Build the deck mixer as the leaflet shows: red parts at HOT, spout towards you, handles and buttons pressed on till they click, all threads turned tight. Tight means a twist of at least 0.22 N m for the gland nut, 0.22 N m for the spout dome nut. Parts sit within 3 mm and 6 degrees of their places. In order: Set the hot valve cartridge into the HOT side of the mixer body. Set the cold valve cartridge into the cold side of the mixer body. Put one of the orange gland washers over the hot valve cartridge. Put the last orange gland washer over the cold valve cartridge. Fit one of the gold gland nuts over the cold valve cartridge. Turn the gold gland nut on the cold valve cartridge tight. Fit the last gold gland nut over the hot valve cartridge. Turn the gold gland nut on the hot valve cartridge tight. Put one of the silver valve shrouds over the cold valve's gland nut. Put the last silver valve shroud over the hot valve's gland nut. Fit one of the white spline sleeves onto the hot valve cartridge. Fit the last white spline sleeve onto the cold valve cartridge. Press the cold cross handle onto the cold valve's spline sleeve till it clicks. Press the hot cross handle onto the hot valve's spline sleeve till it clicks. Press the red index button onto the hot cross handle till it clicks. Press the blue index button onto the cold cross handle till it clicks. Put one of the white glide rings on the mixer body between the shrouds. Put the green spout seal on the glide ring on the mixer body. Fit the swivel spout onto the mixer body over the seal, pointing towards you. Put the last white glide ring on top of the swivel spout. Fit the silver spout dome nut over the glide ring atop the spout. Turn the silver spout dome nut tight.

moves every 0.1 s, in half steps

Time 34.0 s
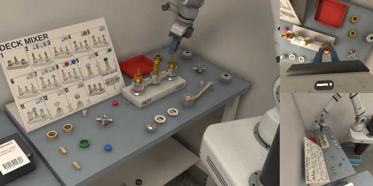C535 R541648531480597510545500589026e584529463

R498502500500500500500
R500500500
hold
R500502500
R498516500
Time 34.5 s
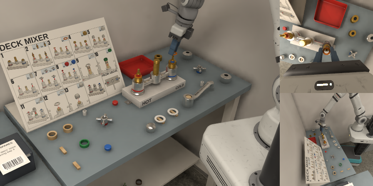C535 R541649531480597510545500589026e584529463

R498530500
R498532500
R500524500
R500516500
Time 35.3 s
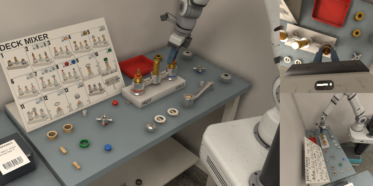C535 R540658531480597510545500589026e581534468

hold
hold
R500500500500500500510
hold
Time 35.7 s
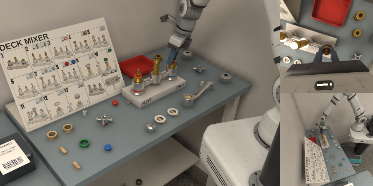C535 R540659531480597510545500589026e581534468

hold
hold
hold
hold
R500472500500500500516
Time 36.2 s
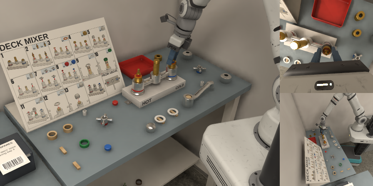C535 R540659531480598510545500589036e581534468

R501446506498502500500
R506442534497510495500
R512464567494518490500
R515506590493522488500
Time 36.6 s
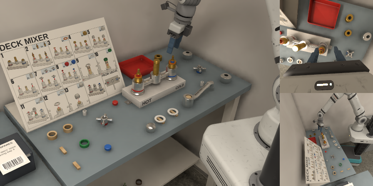C535 R542649540485599509553500585052e583533468

R516544595493522488500
R515570590492522490500
R514580584492524490500
R513582580492524490500
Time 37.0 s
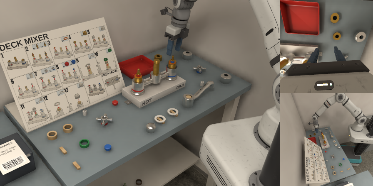C535 R545664558494600504566501575052e579549484

R512578575494522490500
R511568564494518492500
R508552549495514495500
R503528528497508497500
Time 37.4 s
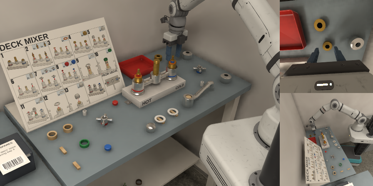C535 R547677571500600500575500566052e576568497

R502508509500504498500
hold
hold
hold
R500500500
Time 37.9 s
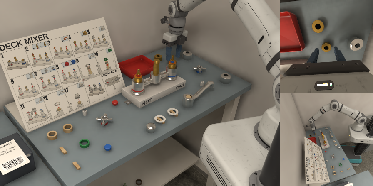C535 R547677571500600500576500565052e576570498

R500506500
R500516500
R500526500
R500530500
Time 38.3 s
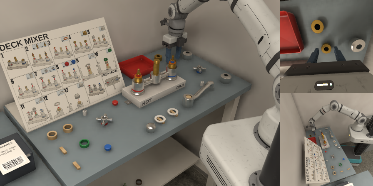C535 R547679571500600500576500565052e576571498

R500526500
R500518500
R500510500
hold
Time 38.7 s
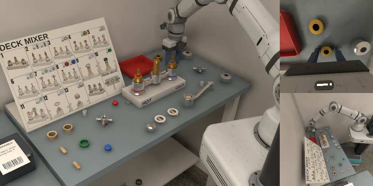C535 R547685571500600500576500565052e575574499

hold
hold
R500500500500500500480
hold
hold
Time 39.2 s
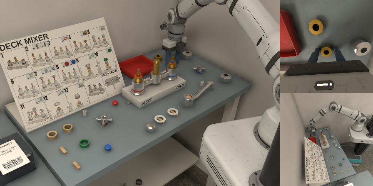C535 R547685571500600500576500565050e575574499

hold
hold
hold
R500498500500500500493
R500498500500500500504
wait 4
R499482494500492500500
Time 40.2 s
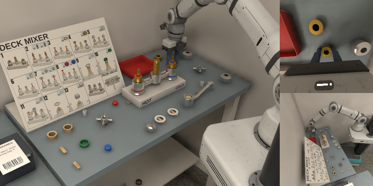C535 R547685572500600500576500565036e575574499

R499464487500484500500
R498450475500470500500
R495444460500458500500
R493434447500448500500
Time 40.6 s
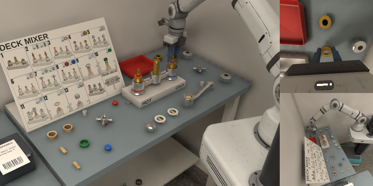C535 R547676567500600500561500579036e576565495

R491426436500440500500
R492422432498436500500
R492422432498434500500
R492424434498434500500
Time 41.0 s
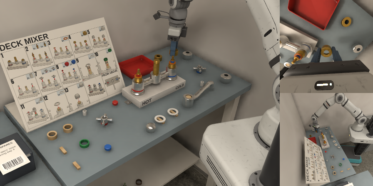C535 R545660553500600500520500598036e577549483

R492426432500434500500
R491436428500436502500
R490452423498440501500
R491480430498450500500
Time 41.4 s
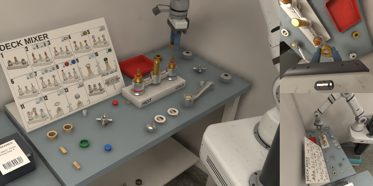C535 R543648540500600501479499598036e579536470

R492500442500460500500
R496510466500476500500
R499510487
R500508500
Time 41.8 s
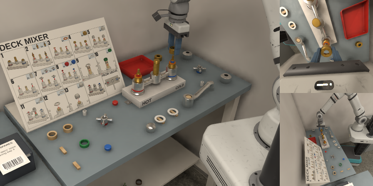C535 R542648530500600500456500590036e579533466

hold
hold
hold
R500516500
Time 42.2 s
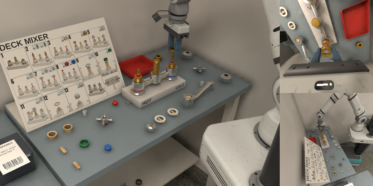C535 R542649530500600500456500590036e579533466

R500534498
R500548498
R500550500
R500536500
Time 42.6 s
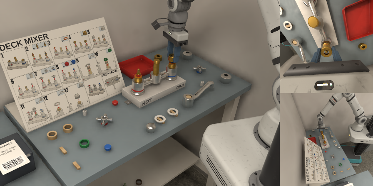C535 R542658530500600500456500590036e577537470

R500522500
R500512500
R500510500
R500506500
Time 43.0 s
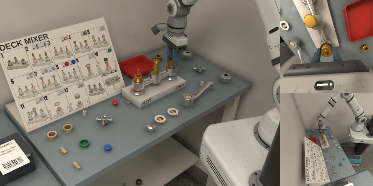C535 R541661530500600500456500590036e576539472

R500502500
hold
hold
R500502500500544500500
R500502500500590500500
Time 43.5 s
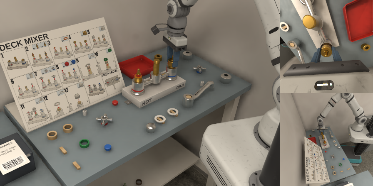C535 R541661530500600500458500591036e576539472

R500502500500610500500
R500502500500612498500
R500502500500614498500
R500502500500614500500
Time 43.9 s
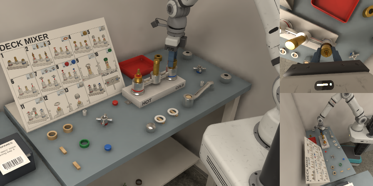C535 R541662530500600500544500590036e575539472

R500502500500612500500
R500502500500612500500
R500502500500612500500
R500502500500614500500
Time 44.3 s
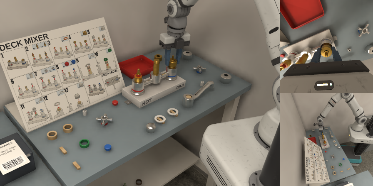C535 R542662530500600500595500531036e576539472

R500502498500614500500
R500502498498612500500
R500502498498612500500
R500502498500612498500
